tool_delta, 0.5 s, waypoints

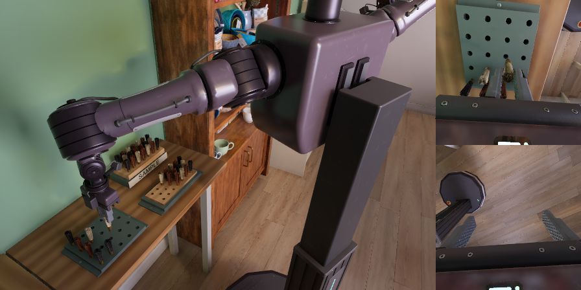R 609 348 1155, 0 100 0, 79 0 61, 110. L -349 716 645, 0 100 0, 87 0 -50, 18. Base. Camera 839, 0 56 83, 100 -1 0

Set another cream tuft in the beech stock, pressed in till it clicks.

R501501501500500500500 L693526503500500500482 B500500500
